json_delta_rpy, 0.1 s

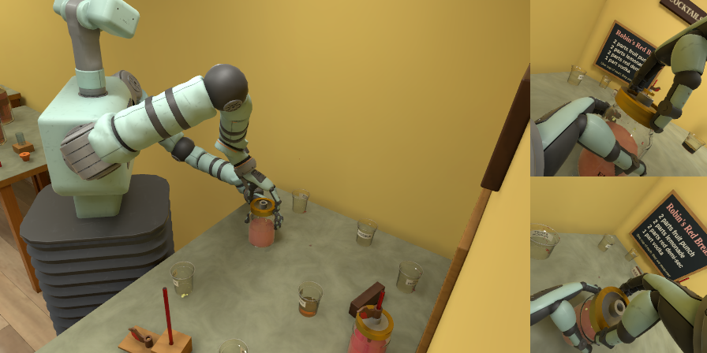R 433 -107 129, 0 -1 -100, 81 -59 0, 67, tips 13 1 104, 18 80 105, 3 81 105. L 434 -112 69, -37 -90 -23, -92 38 0, 72, tips 12 6 104, 17 -79 105, 3 -80 105. Camera 240 -990 759, 19 84 -51, 98 -19 5

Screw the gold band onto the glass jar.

{"right": {"position": {"x": -0.6, "y": 0.2, "z": -0.2}, "grip": 0.65}, "left": {"grip": 0.70}}
